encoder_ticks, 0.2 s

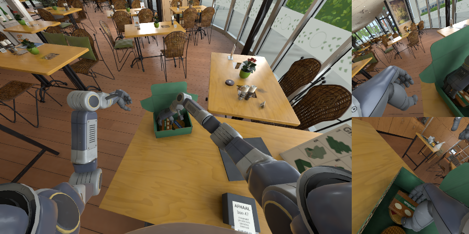R joints -3 56 -46 32 74 -67 -77, 573 41 39, 0 0 -100, -2 100 0, 51, tips 15 13 124, 21 80 125, 4 80 125, -13 79 122, -28 76 109. L joints 39 36 -33 105 30 -85 17, 553 222 248, 16 -27 -95, -99 -7 -15, 28, tips 15 -25 124, 21 -68 125, 4 -69 125, -13 -69 121, -28 -71 109. Torso joints 622. Base. Head -3 52. Camera 110 -3 697, 62 -3 -79, -5 -100 0
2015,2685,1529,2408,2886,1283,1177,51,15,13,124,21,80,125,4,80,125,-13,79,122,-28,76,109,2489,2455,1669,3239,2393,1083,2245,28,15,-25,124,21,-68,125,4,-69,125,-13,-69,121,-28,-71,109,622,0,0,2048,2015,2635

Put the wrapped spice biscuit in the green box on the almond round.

2011,2681,1532,2398,2886,1290,1167,51,15,12,124,21,81,125,4,81,125,-13,80,122,-28,77,109,2489,2454,1669,3240,2393,1083,2245,28,15,-26,124,21,-68,125,4,-69,125,-13,-69,121,-28,-71,109,622,0,0,2048,2016,2634
